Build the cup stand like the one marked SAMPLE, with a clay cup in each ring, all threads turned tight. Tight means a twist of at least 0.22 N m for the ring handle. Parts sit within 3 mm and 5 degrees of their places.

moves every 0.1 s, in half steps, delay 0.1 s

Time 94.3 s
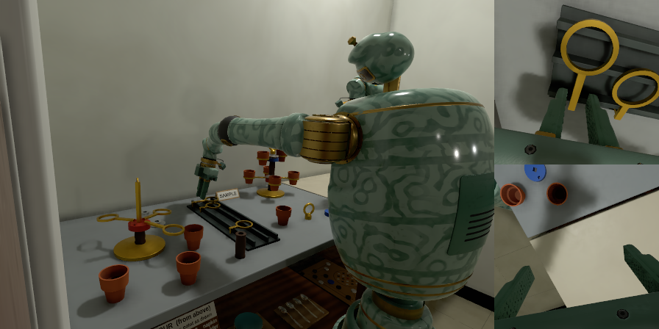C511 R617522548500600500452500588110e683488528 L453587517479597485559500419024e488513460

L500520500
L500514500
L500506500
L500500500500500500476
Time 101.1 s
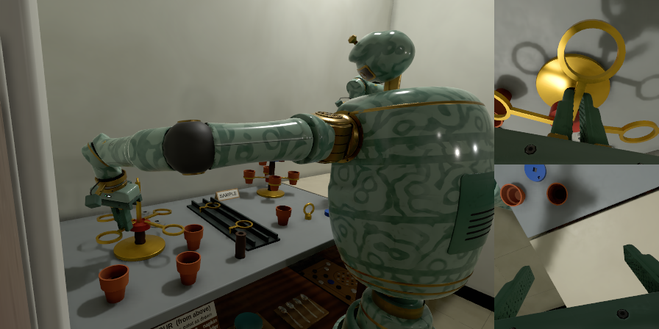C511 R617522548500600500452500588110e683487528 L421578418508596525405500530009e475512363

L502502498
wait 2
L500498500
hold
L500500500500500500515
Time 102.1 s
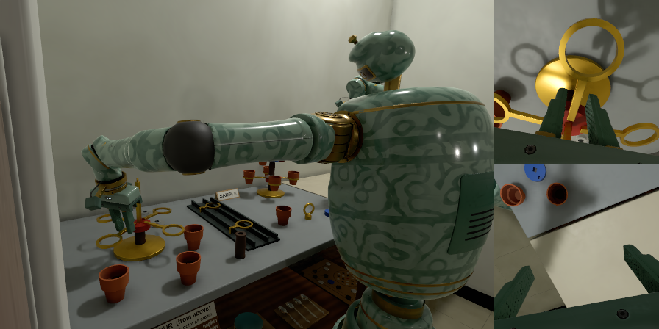C511 R617522548500600500452500588110e683487528 L421579418508596525405500530024e475512363

L500480496
L497458494498506500500
L498434496492514503500
L495414507485524507500
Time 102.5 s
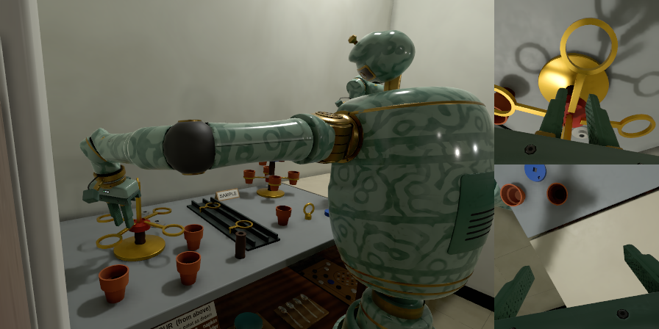C511 R617522548500600500452499588110e683487528 L420573417509597524406500533024e475512363

L494402521479536510500
L491394535473546515526
L488394543472550519500
L485402554472552523500
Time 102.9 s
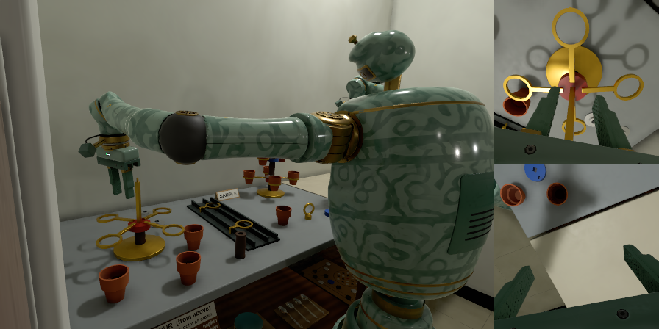C511 R617522548500600500452500588110e683487528 L418550423503600504420500560050e470508373

L482414570474556524500
L478430588477558528500e478462584
L475450599479556530500e483464582
L474468607481556532500
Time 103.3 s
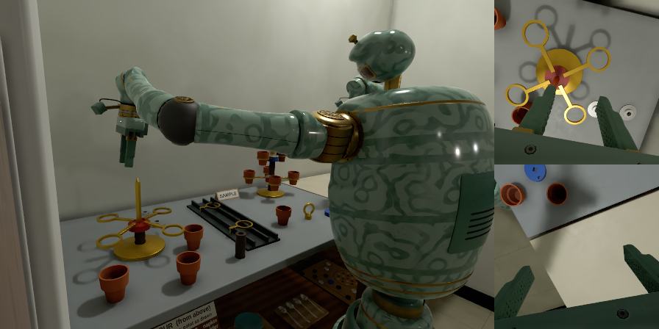C511 R617522548500600501452499588110e683487528 L414535440483598490450500587050e465500390

L473484615485556534500
L473500617491554535500
L475516617495552535500
L476534611499550532500
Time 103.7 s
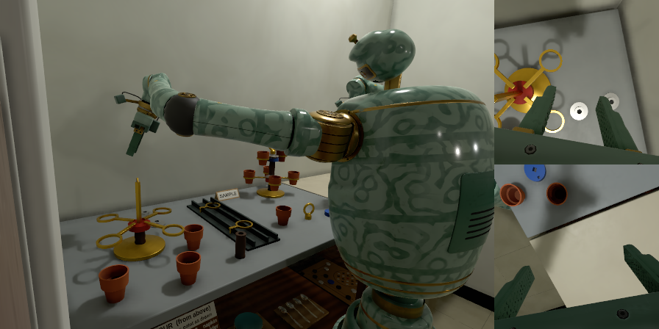C511 R617522548500600500452499588110e683487528 L408535463457590494487501599050e464501404

L478556605501546530500
L482576590502536524500e499528532
L487592572503520514500
L491600555
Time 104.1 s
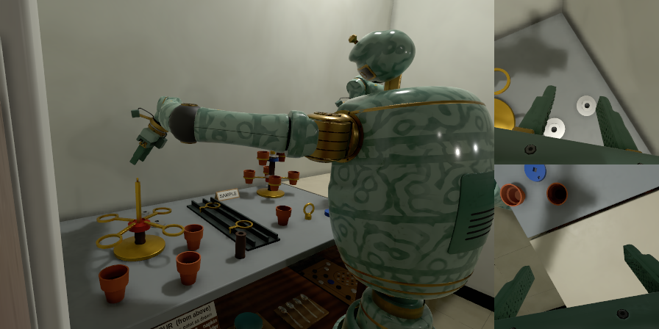C511 R617522548500600500452500588110e683487528 L404546481444583505511501599050e464505411

L494610545
L495614537
L497616532500500500500
L497612528
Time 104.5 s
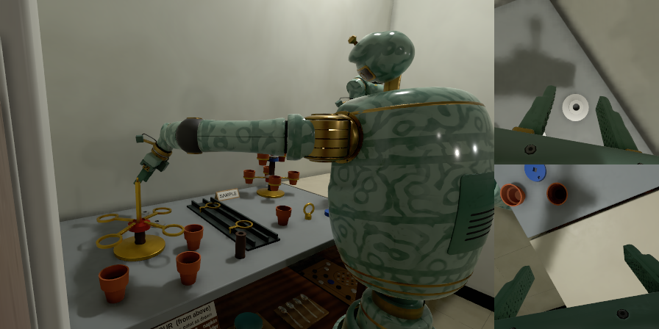C511 R617522548500600500452499588110e683487528 L403571491443582506512501599050e467516423

L498602522
L497580514
L499556506502500500500
L500530500
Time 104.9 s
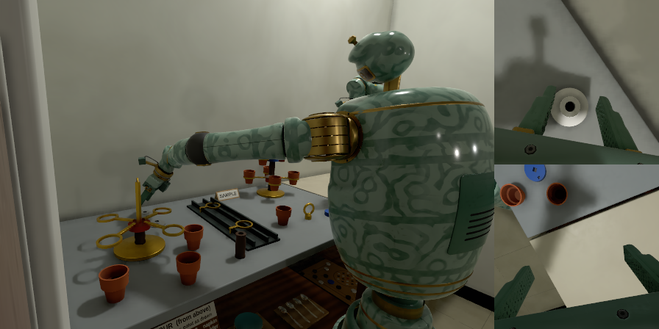C511 R617522548500600500452499588110e683487528 L402588494443582506512500599050e470524432

L500512498
hold
hold
hold
hold
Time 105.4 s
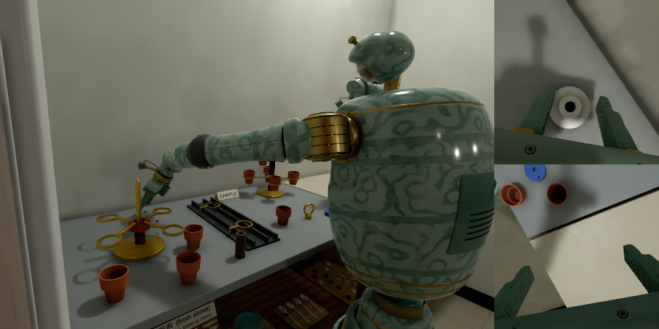C511 R617522548500600500452500588110e683487528 L402590494443582507512500599050e471525432

hold
L500498498
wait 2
L502498498
hold
L500500498500500500494
L502506496
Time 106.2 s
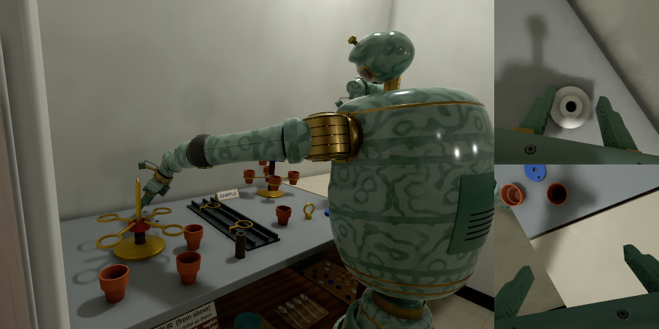C511 R617522548500600500452500588110e683487528 L402590494443582507512500599045e471525431

L504514496
L502520496
L500522496
L502518498
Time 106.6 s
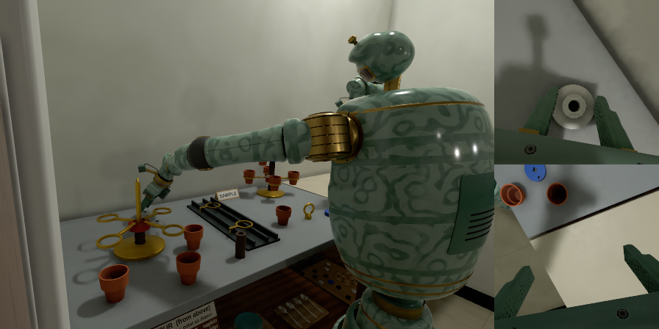C511 R617522548500600500452500588110e683487528 L402594493443582507512500599044e471527432

L502514500
hold
hold
hold
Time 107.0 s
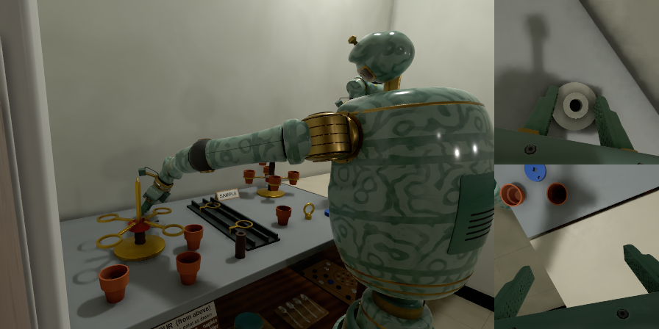C511 R617522548500600500452500588110e683487528 L403595493443582507512500599044e472528432

L500498498500500500460
L500498498500500500460
L500498498500500500460
L500500500500500500490
L502492500500500500490e498490500
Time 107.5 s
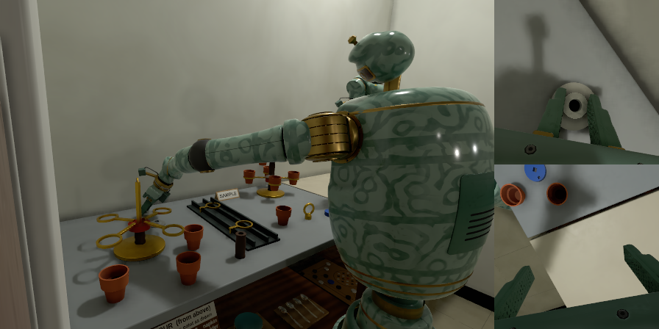C511 R617522548500600500452500588110e683487528 L402595493443582507512500599027e472528432

L504480498500500500490e493482493
L509462489
L524442478
L539426464
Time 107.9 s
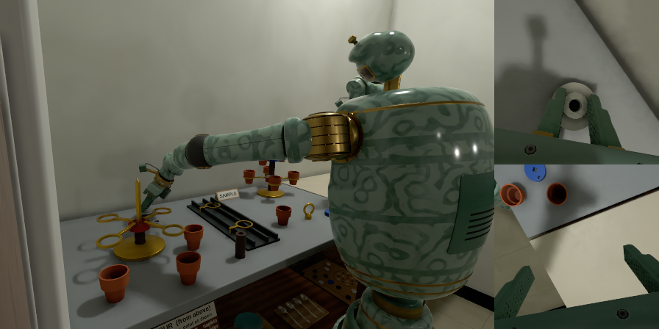C511 R617522548500600500452500588110e683487528 L405589491443582507512500599027e468523426

L552418451500500500500
L561418444500500500500
L565418440500500500500
L560422436
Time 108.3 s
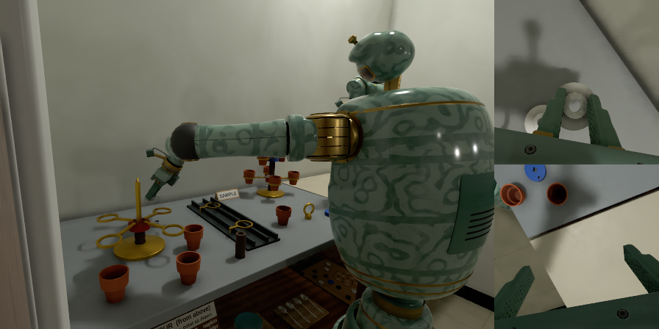C511 R617522548500600500452500588110e683487528 L415575482443582507512500599027e465516412

L556426431
L549428421
L542430414
L535436406498500500500
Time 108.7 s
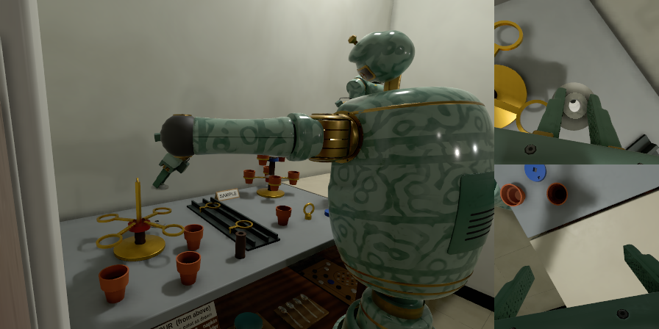C511 R617522548500600500452500588110e683487528 L427558465443582507512500599027e465510389

L529440403
L525444399
L520446396
L515454398500498500500
